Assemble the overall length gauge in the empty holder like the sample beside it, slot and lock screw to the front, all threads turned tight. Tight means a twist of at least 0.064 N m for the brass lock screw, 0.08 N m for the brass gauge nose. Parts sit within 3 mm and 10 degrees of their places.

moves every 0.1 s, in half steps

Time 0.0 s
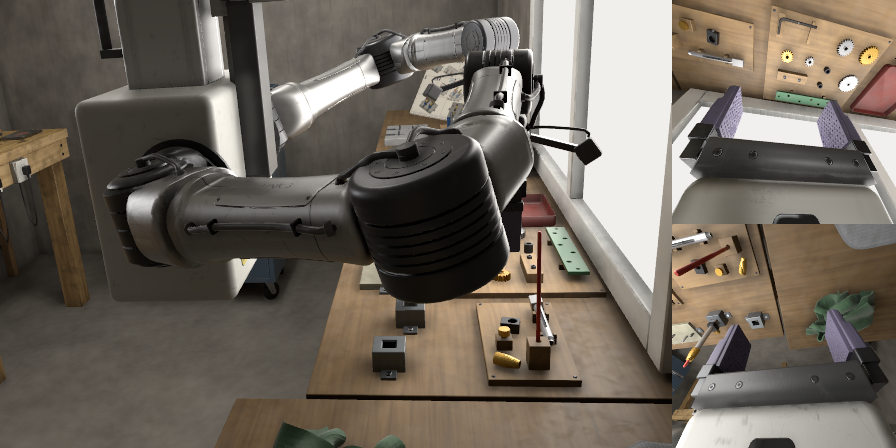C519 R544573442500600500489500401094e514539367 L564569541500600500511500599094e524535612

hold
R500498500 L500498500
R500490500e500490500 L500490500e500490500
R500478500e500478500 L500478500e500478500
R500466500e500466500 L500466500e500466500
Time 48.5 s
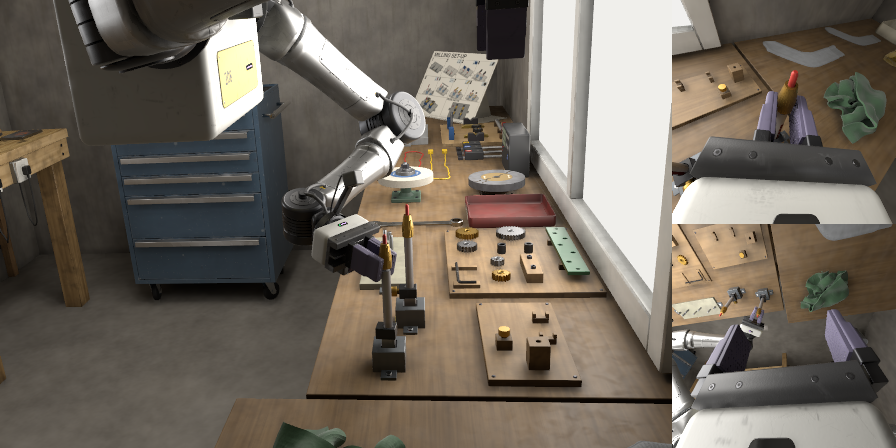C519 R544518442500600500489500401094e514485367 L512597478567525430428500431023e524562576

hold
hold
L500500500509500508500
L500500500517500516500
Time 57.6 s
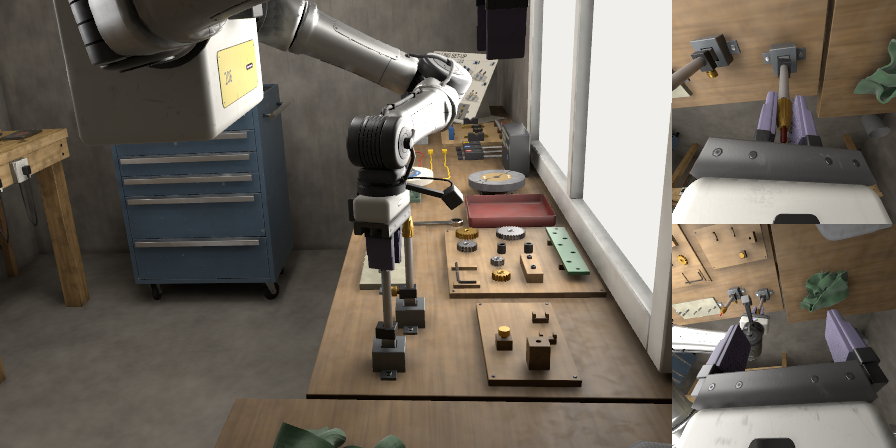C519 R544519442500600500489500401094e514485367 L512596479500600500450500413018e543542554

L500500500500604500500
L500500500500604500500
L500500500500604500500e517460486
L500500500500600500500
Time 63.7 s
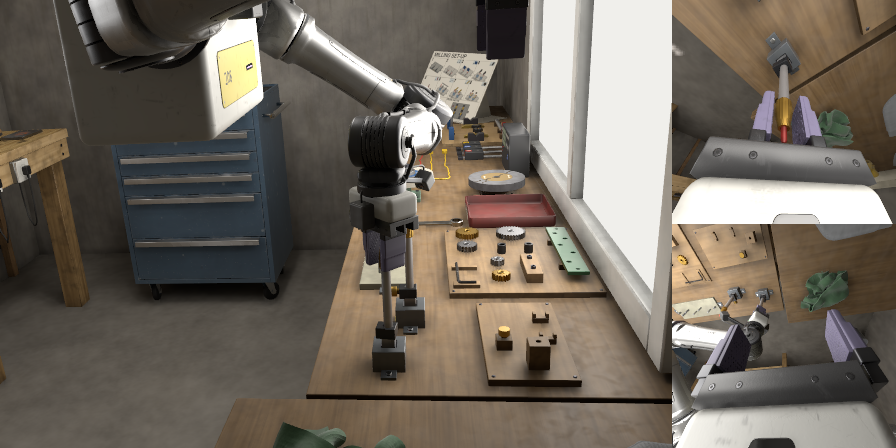C519 R544518442500600500489500401094e514485367 L512595479500600500560500420025e534556557

L500500500500490500500
L500500500500536500500
L500500500500578500500
L500500500500600500500
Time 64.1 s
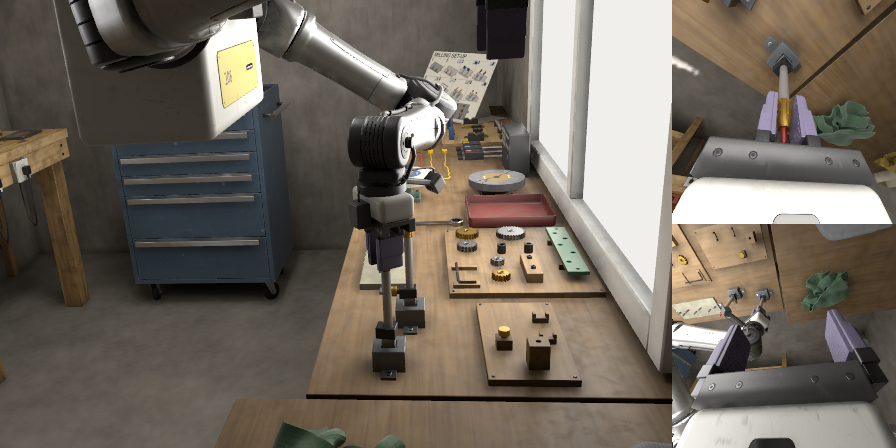C519 R544518442500600500489500401094e514485367 L512596479500600500531500405018e536554557

L500500500500604500500
L500500500500604500500
L500500500500604500500e524460490
L500500500500604500500
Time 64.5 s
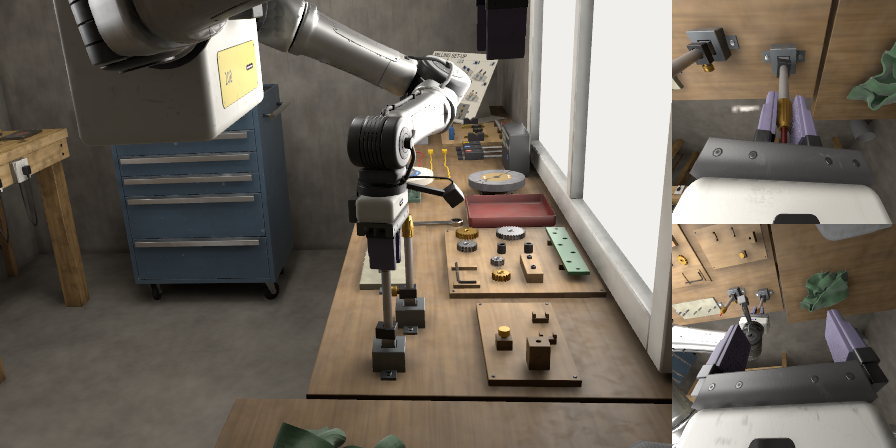C519 R544519442500600500489500401094e514485367 L512596479500600500459500409018e542544555

L500500500500604500500
L500500500500604500500
L500500500500604500500
L500500500500604500500
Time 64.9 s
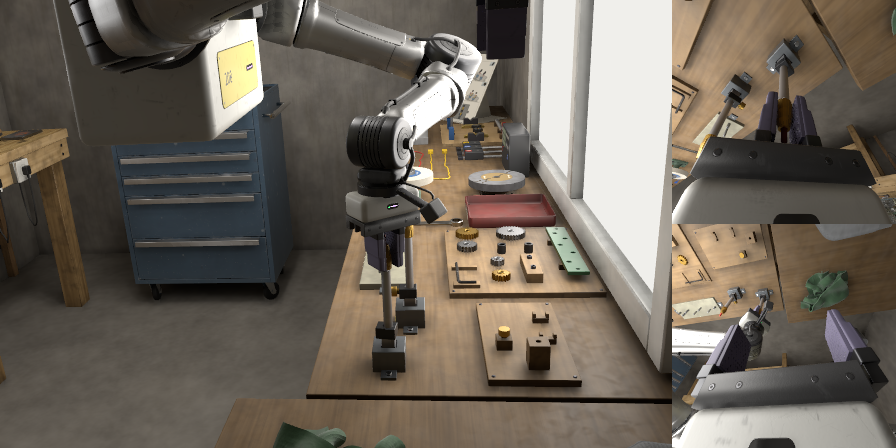C519 R544518442500600500489500401094e514485367 L512596479500600500408500461018e546535551

L500500500500602500500
L500500500500584500500
L500500500500562500510
L500500500500536500508
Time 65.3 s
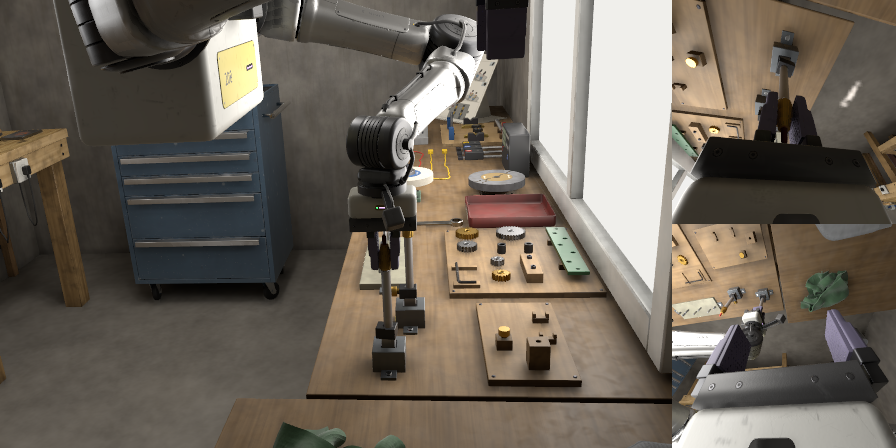C519 R544519442500600500489500401094e514485367 L512596479500600500401500515018e549527548

L500500500500518500500
hold
hold
hold
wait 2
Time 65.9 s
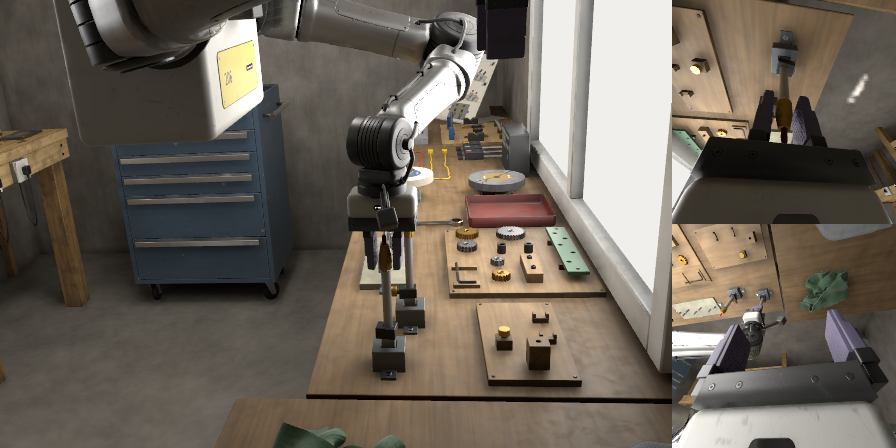C519 R544518442500600500489500401094e514485367 L512596479500600500402500519026e549526548

L500500500500458500500
L500500500500418500500e486540517
L500500500502398499500
L500500500502396499500
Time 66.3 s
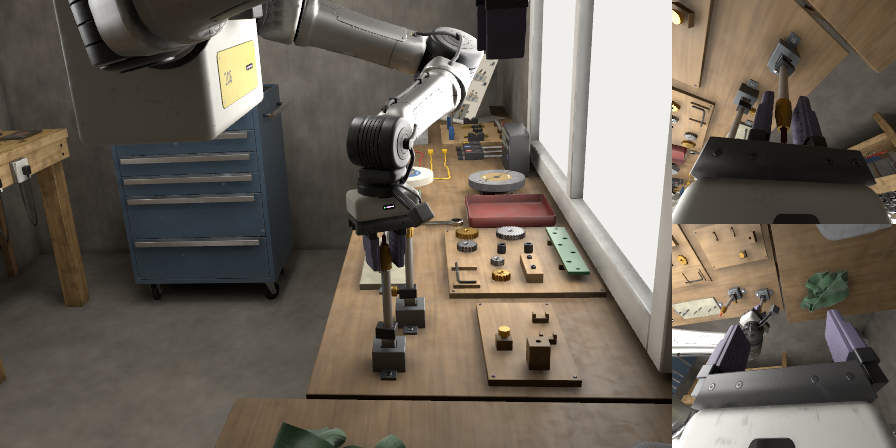C519 R544518442500600500489500401094e514485367 L512596478500600500407500464026e547532550

L500500500499396498500
L501500502499396498500
L500500500500396500500
L500500500500396500500
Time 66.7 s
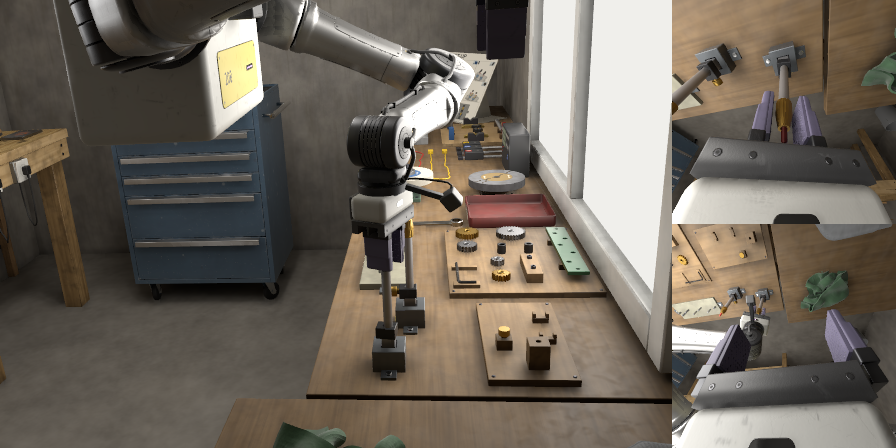C519 R544518442500600500489500401094e514485367 L512596479500600500456500410026e543541554

L500500500500396500500e471552513
L500500500500396500500
L500502500500396500500
L500500500500400500500
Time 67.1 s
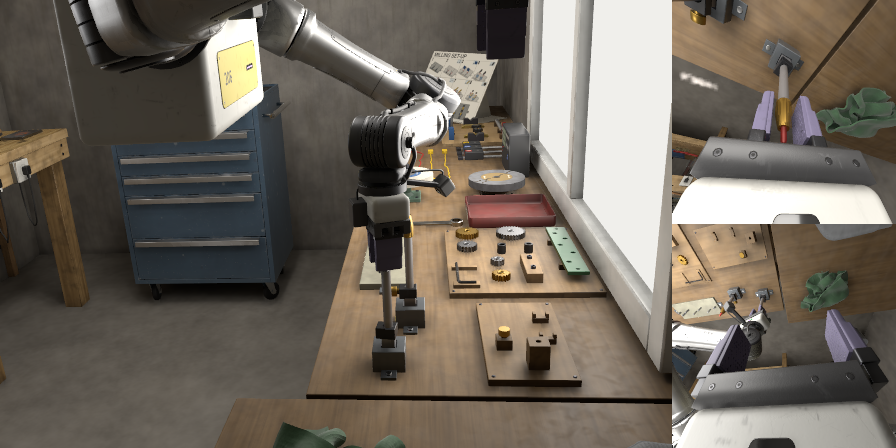C519 R544518442500600500489500401094e514485367 L512596479500600500529500404026e537551556

L500500500500416500500
L500500500500438500485
L500500500500464500500
L500500500502490499500
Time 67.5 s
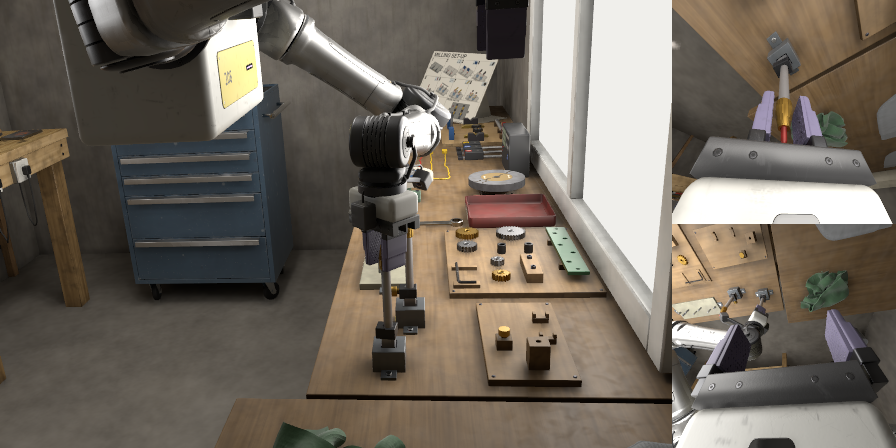C519 R544518442500600500489500401094e514485367 L512596479500600500563500422026e533557557

L500500500499536498500
L499500498500578500500
L500500500500600500500
L500500500500604500500
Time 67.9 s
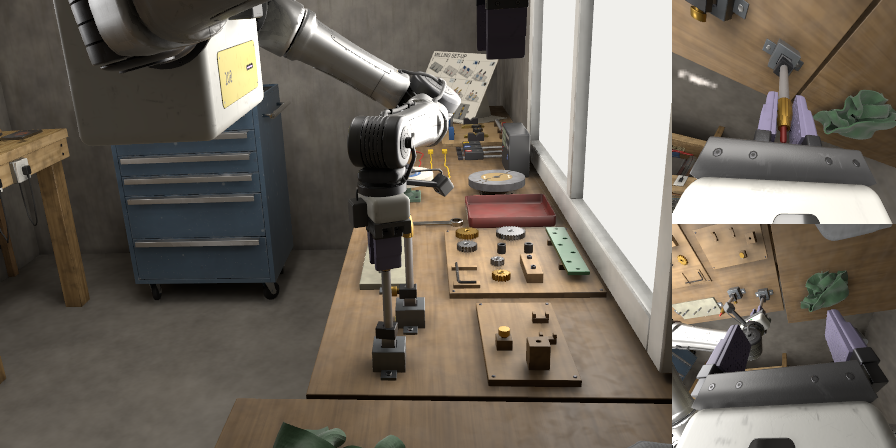C519 R544518442500600500489500401094e514485367 L512596479500600500513500401018e537551556

L500500500500604500500
L500500500500606500500
L500500500500604500500
L500500500500604500500
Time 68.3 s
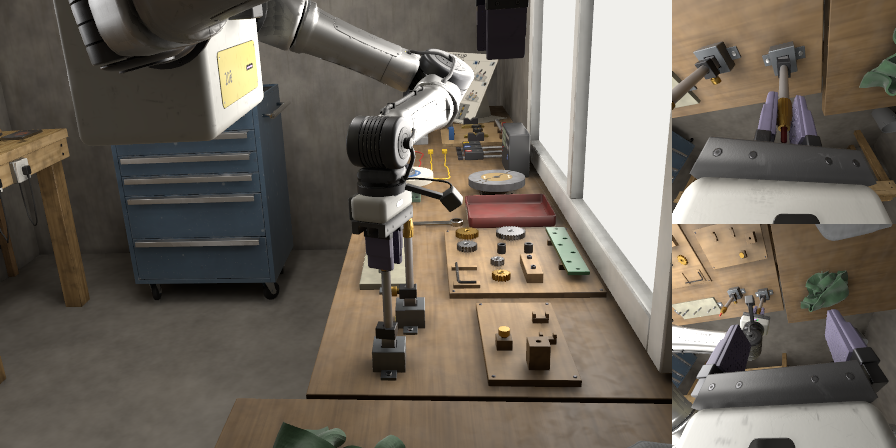C519 R544519442500600500489500401094e514485367 L512596479500600500442500418018e543541554

L500500500500604500500
L500500500500604500500
L500500500500604500500
L500500500500600500500e514462483
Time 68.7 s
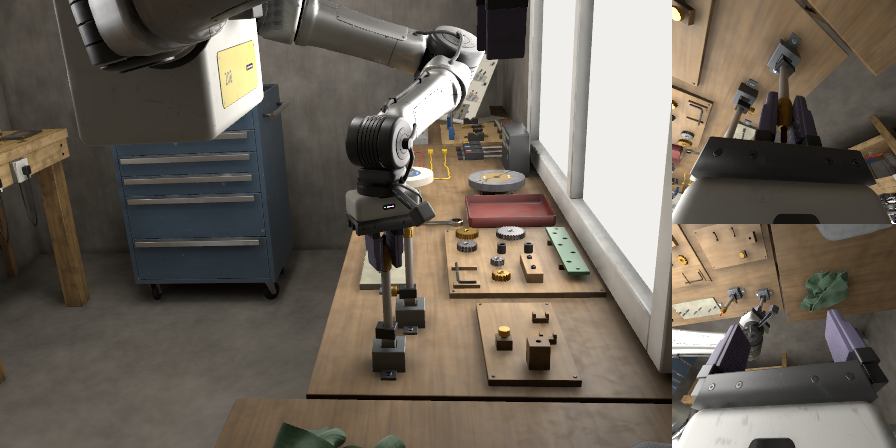C519 R544518442500600500489500401094e514485367 L512596479500600500402500479017e548532550

L500500500500582500500
L500500500500562500510
L500500500500538500508
L500500500500512500500
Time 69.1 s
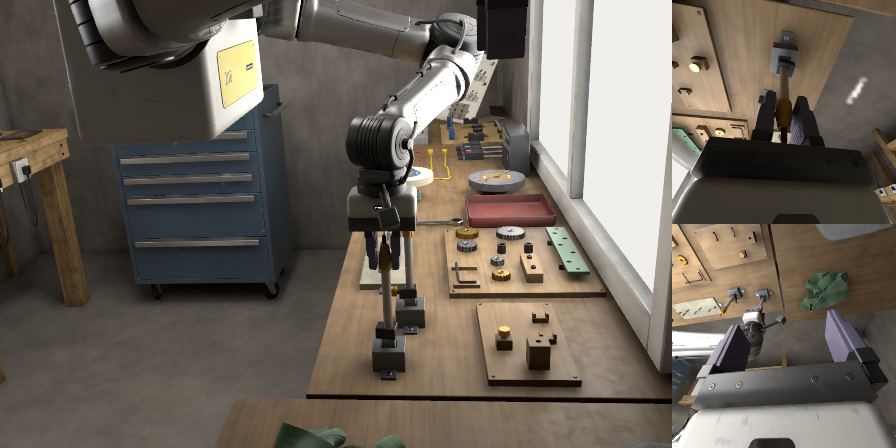C519 R544518442500600500489500401094e514485367 L512596479500600500402500518026e549526548

L500500500500464500500
L500500500500422500500
L500500500500400500500
L500500500500396500500
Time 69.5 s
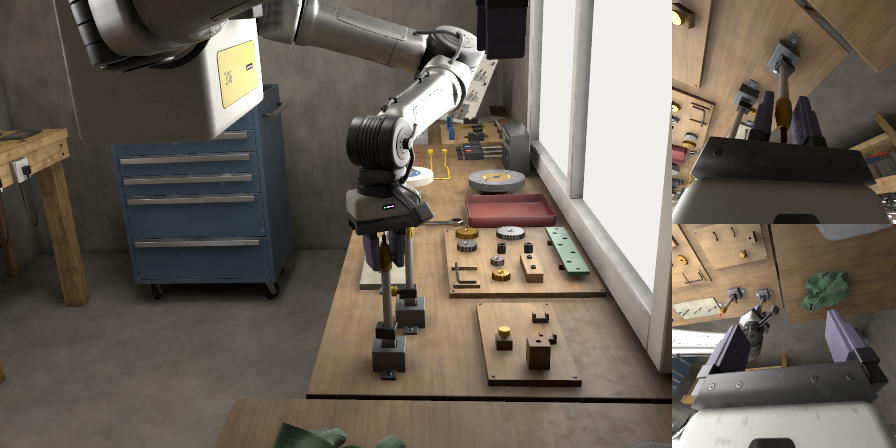C519 R544518442500600500489500401094e514485367 L512596478500600500406500465025e548532550

L500500500500396500500
L500500500500394500500e476550518
L500500500500396500500
L500500500500396500500
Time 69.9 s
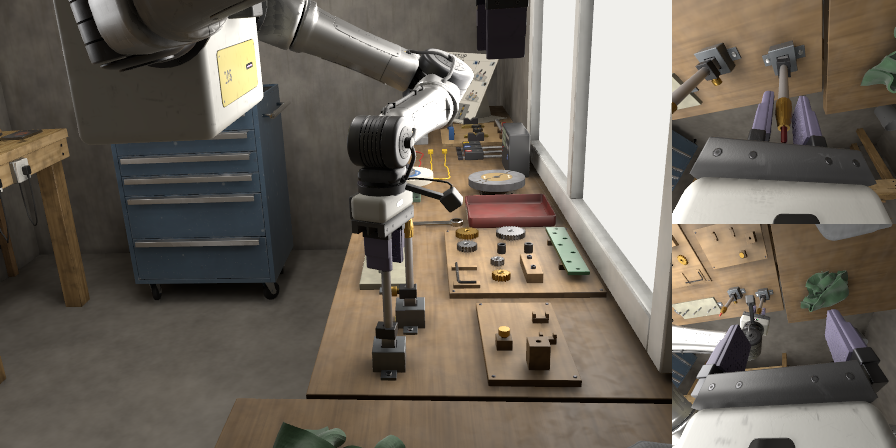C519 R544518442500600500489500401094e514485367 L512596479500600500456500410025e543541554

L500500500500396500500
L500500500500396500500
L500502500502396499500
L500500500502400499500
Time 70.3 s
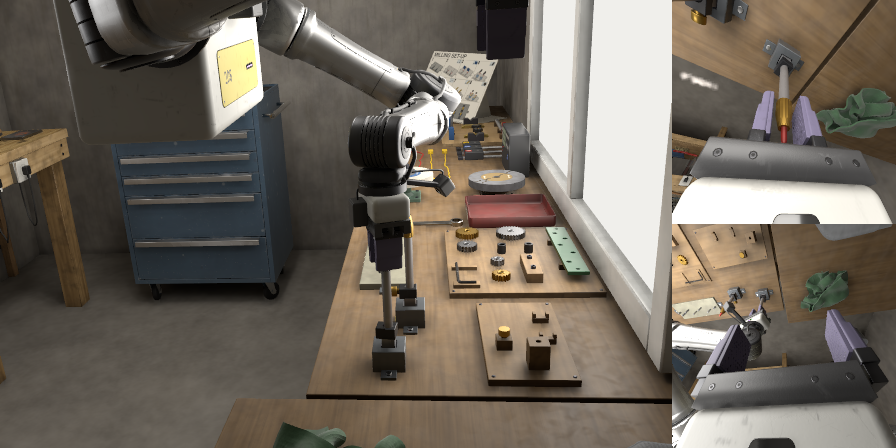C519 R544519442500600500489500401094e514485367 L512596479500600500529500404025e538551556

L500500500500418500500
L500500500499438498485
L500500500500464500500
L499500498500482500500
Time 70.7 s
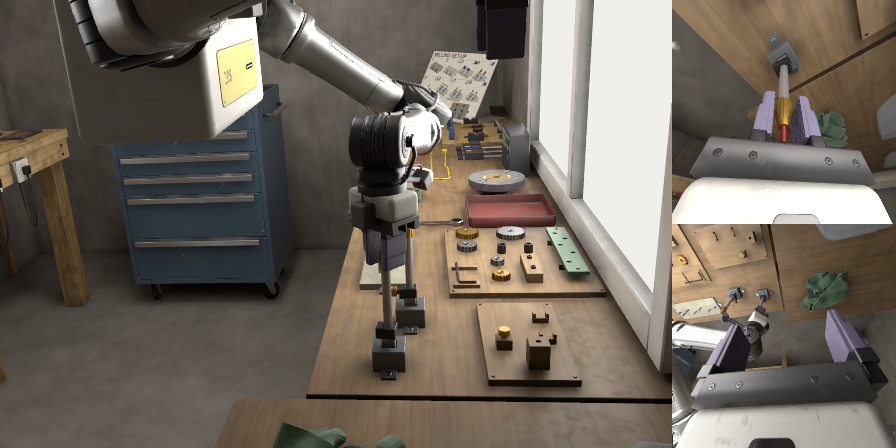C519 R544518442500600500489500401094e514485367 L512595479500600500563500422019e534556557

hold
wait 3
L500500500500500500490
hold
hold
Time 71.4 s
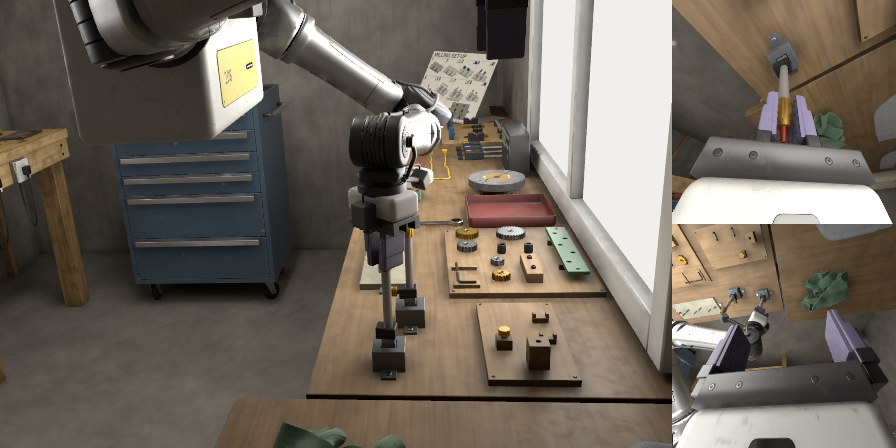C519 R544519442500600500489500401094e514485367 L512595479500600500564500423017e533557557

L500500500500542500500
L500500500500584500500
L500500500500602500500
L500500500500602500500
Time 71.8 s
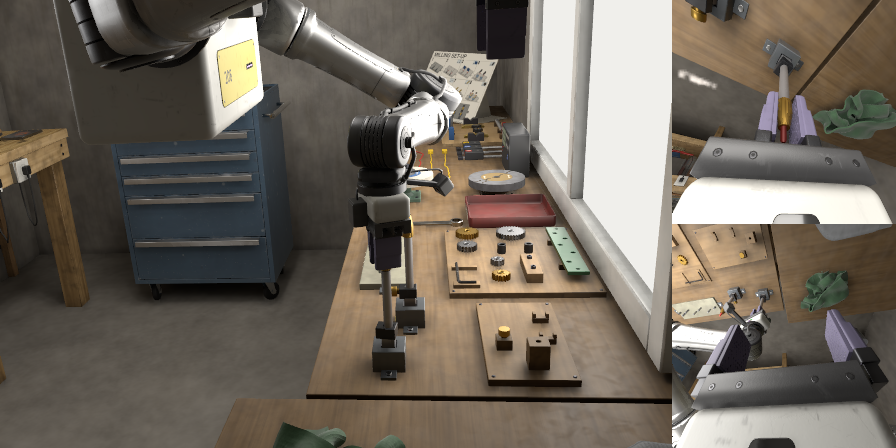C519 R544518442500600500489500401094e514485367 L512595479500600500513500401017e538551556

L500500500500604500500
L500502500500604500500e524460490
L500502500500604500500
L500500500500604500500
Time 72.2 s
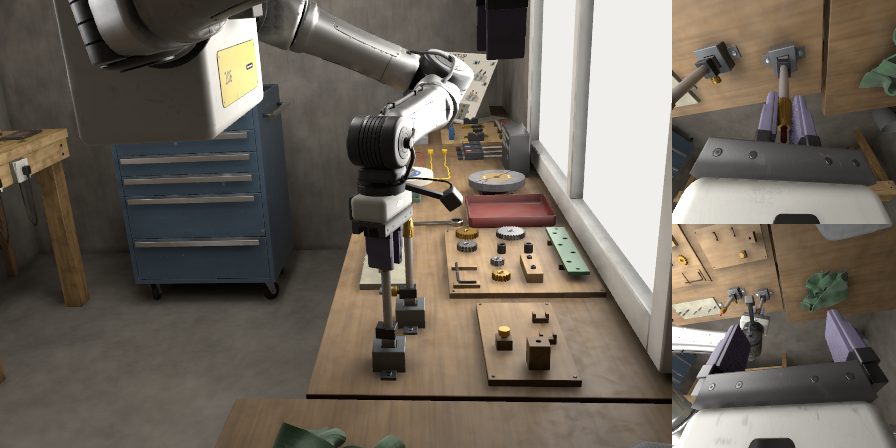C519 R544519442500600500489500401094e514485367 L512595479500600500442500418017e543542554

L500500500500604500500
L500502500500604500500
L500502500500604500500
L500502500500602500500
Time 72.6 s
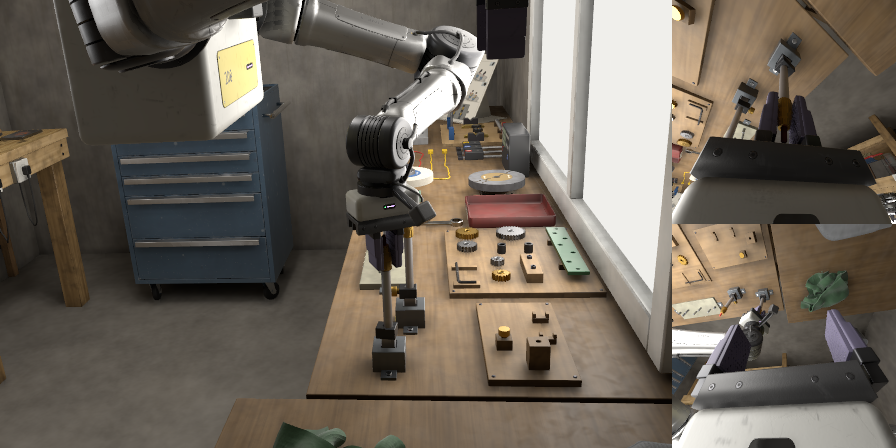C519 R544518442500600500489500401094e514485367 L512596479500600500402500479017e547532550

L500502500500584500500
L500502500500562500510
L500502500500536500508
L500500500500510500500
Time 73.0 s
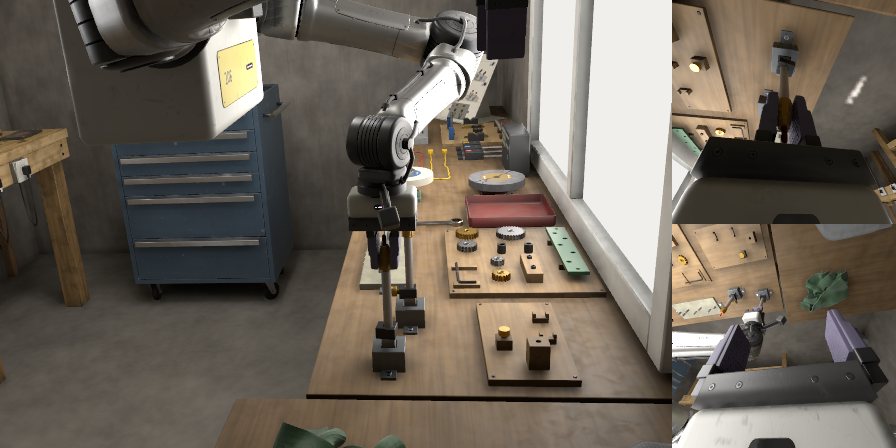C519 R544518442500600500489500401094e514485367 L512596479500600500402500518017e549526547

L500500500500464500500e493524511
L500500500500422500500
L498502501500400500500
L500500500500396500500
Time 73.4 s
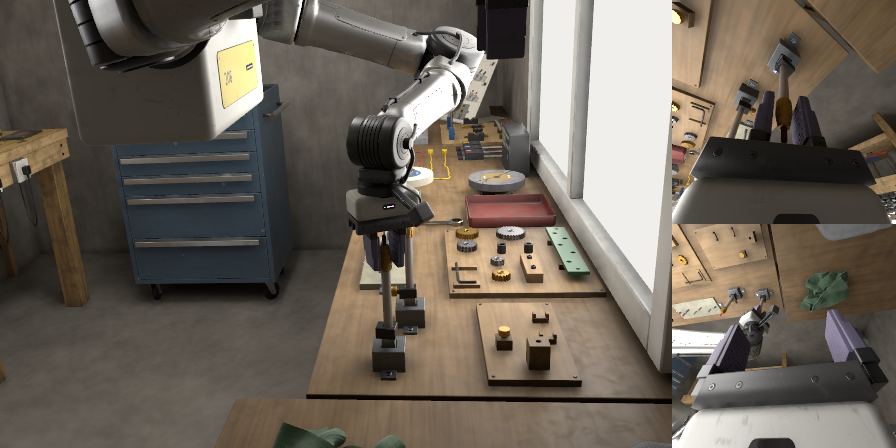C519 R544518442500600500489500401094e514485367 L512596479500600500407500464025e547532550

L500500500500396500500
L500500500500396500500
L500500500502396499500
L500500500502396499500
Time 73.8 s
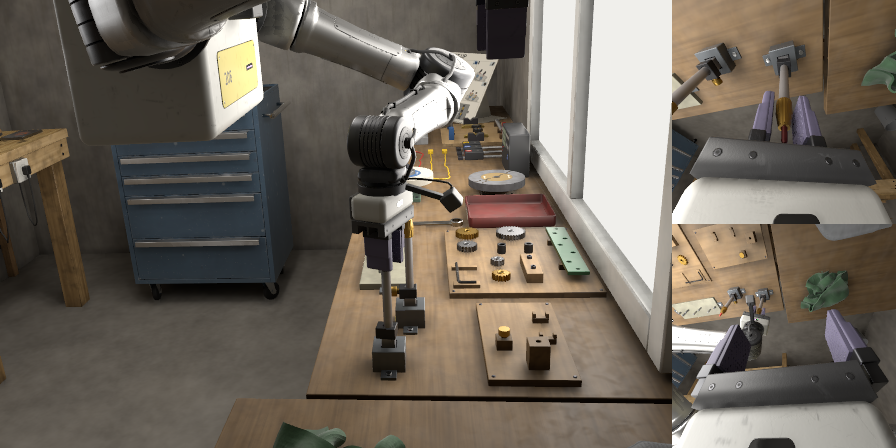C519 R544518442500600500489500401094e514485367 L512595479500600500456500410025e543541554

L500500500500396500500
L500500500499396498500e471550513
L500500500499396498500
L499502498500400500500
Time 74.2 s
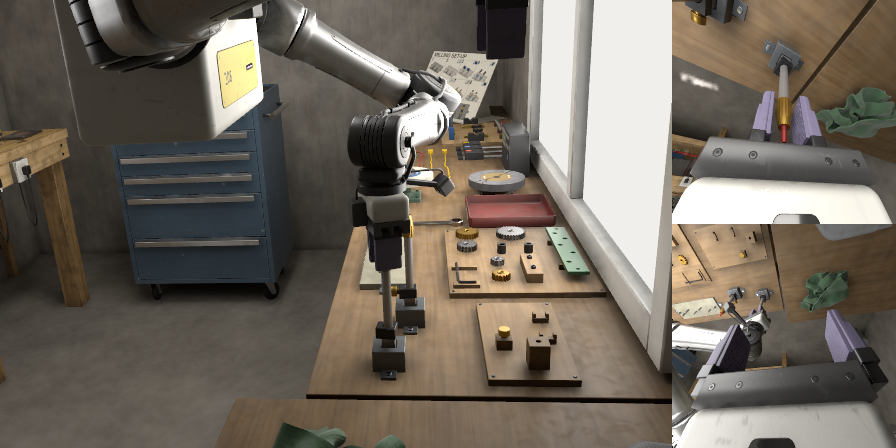C519 R544518442500600500489500401094e514485367 L512595479500600500528500404025e538551556

L500502500500416500500
L500500500500438500485
L500500500500464500500
L500500500500490500500
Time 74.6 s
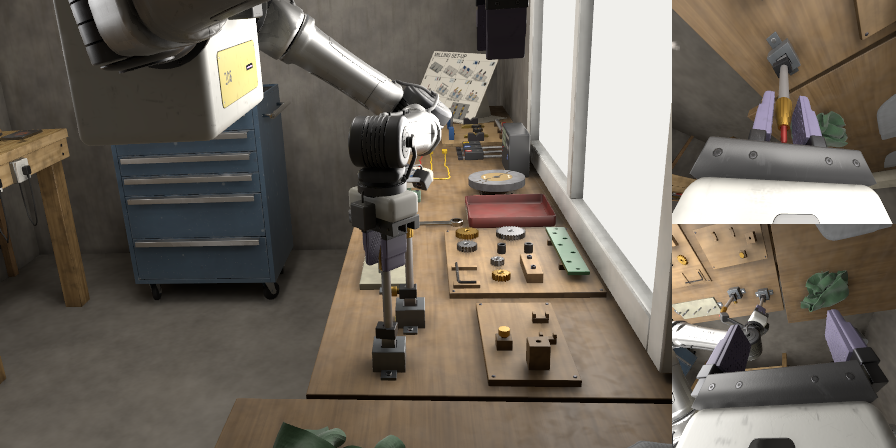C519 R544518442500600500489500401094e514485367 L512596479500600500562500422025e533557557

L500500500500536500500
L500500500500578500500
L502500499500600500500
L500500500500604500500
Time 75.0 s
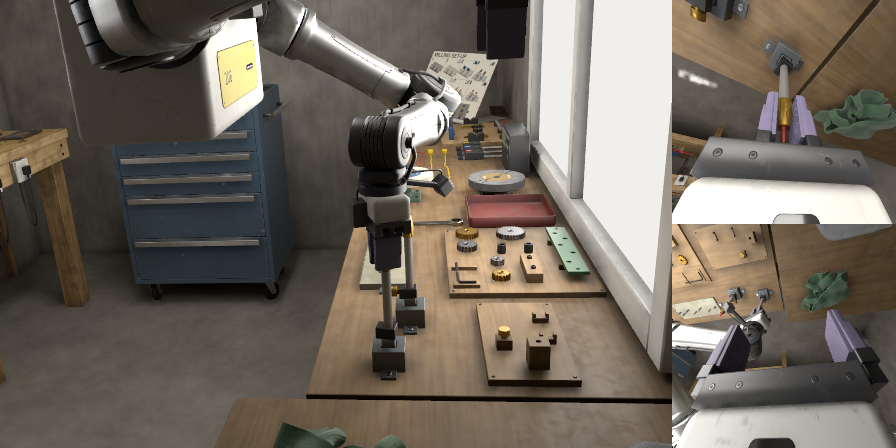C519 R544518442500600500489500401094e514485367 L512596479500600500513500401017e538551556

L500500500500604500500
L500500500500604500500
L500500500500604500500
L500500500500604500500
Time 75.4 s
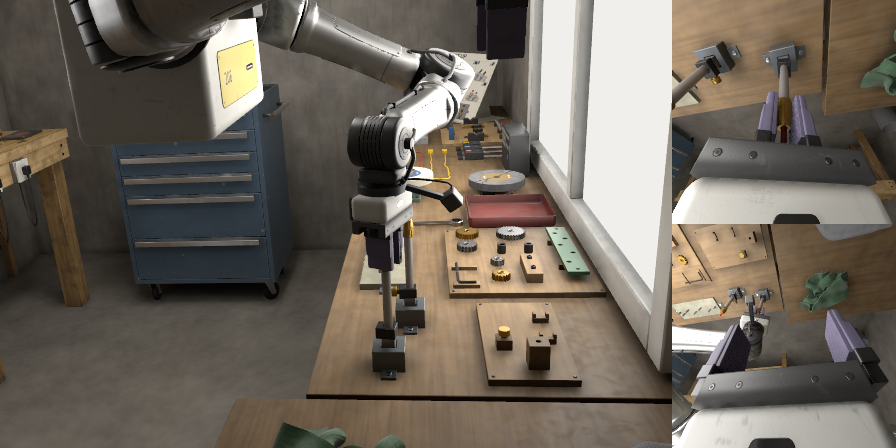C519 R544519442500600500489500401094e514485367 L512596479500600500442500419017e543541553

L500500500500604500500
L500500500500604500500
L500500500500604500500
L500500500500600500500
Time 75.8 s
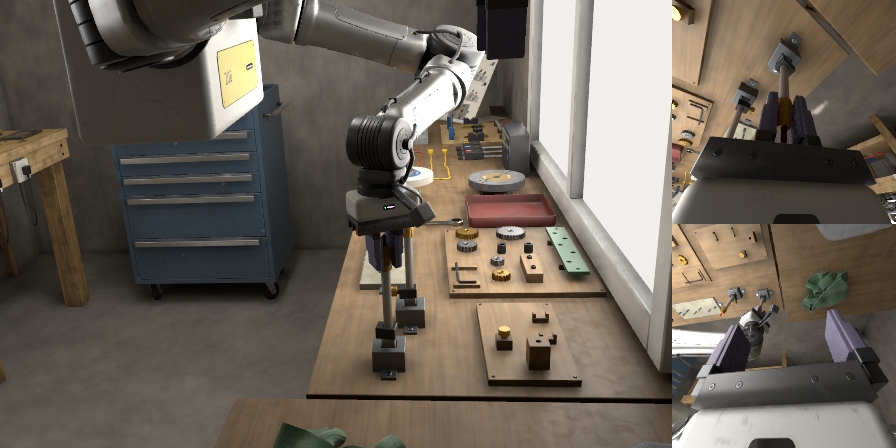C519 R544518442500600500489500401094e514485367 L512596479500600500402500480017e548531550

L500500500500582500500e511470488
L500500500500560500510
L500500500500536500508
L500500500500518500500
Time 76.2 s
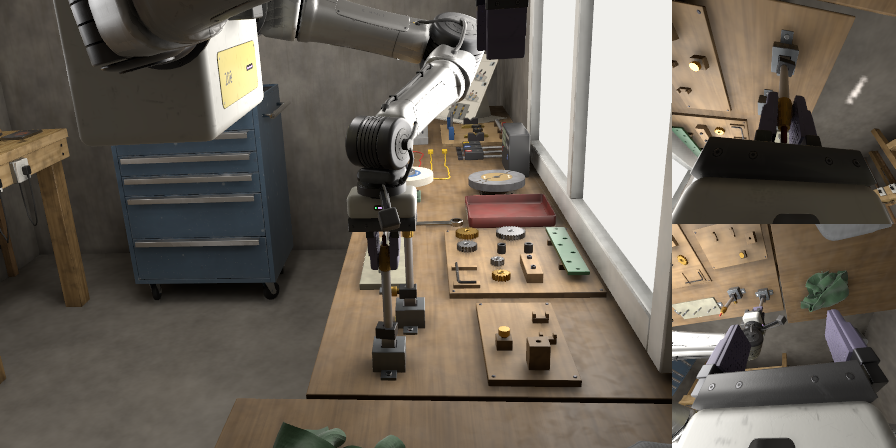C519 R544518442500600500489500401094e514485367 L512596479500600500402500518017e549526547

hold
L500500500500502500500
hold
hold
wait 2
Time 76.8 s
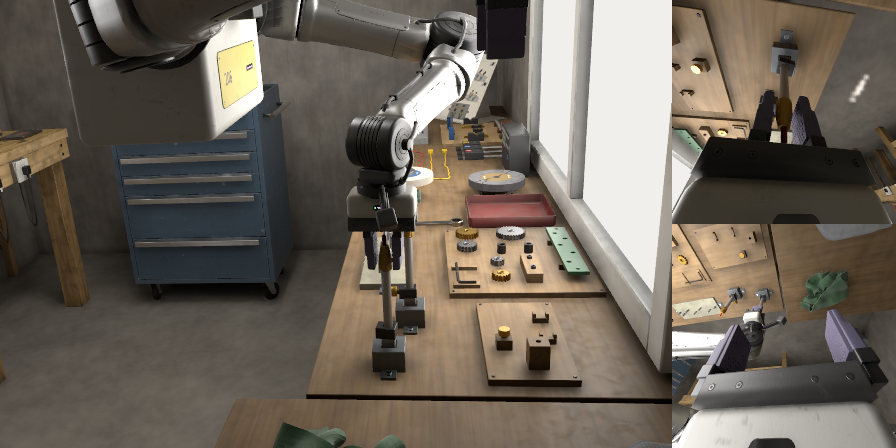C519 R544518442500600500489500401094e514485367 L512596479500600500402500520025e549526547

L500500500500458500500
L500500500500416500500
L500500500500398500500
L500500500500396500500
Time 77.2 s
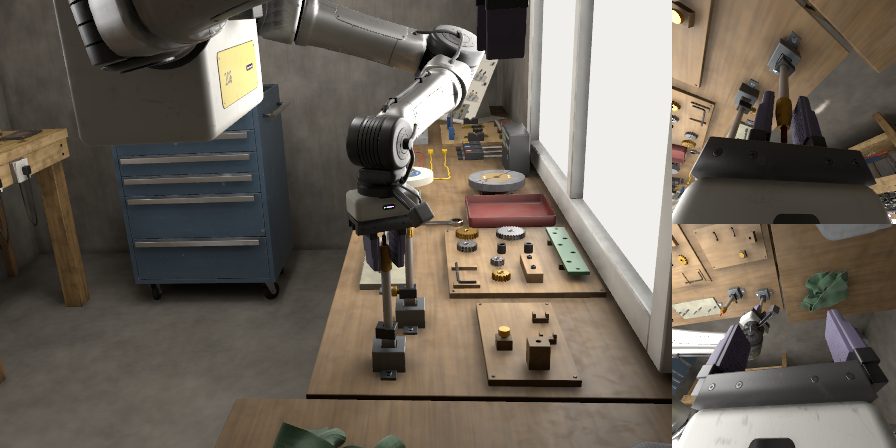C519 R544518442500600500489500401094e514485367 L512596479500600500407500464025e548531550

L500500500500396500500
L500500500499396498500e477550520
L500500500499396498500
L500500500500396500500
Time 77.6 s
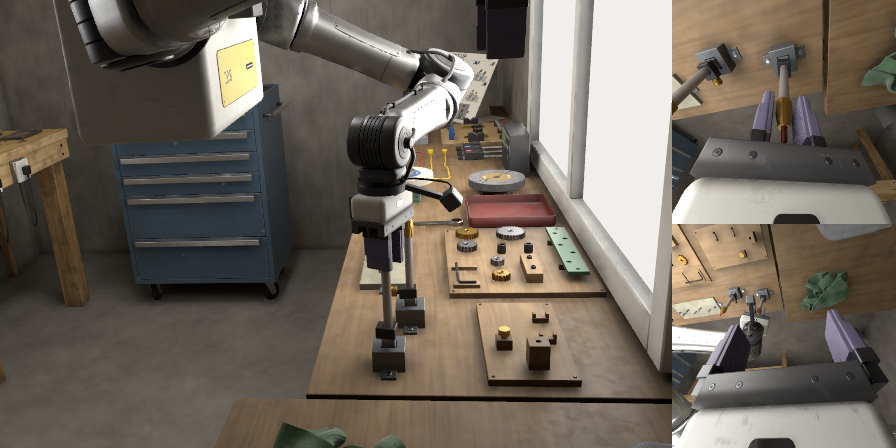C519 R544518442500600500489500401094e514485367 L512596479500600500456500410025e543541554

L500500500500396500500
L499500498500396500500
L498500501500396500500
L500500500500400500500
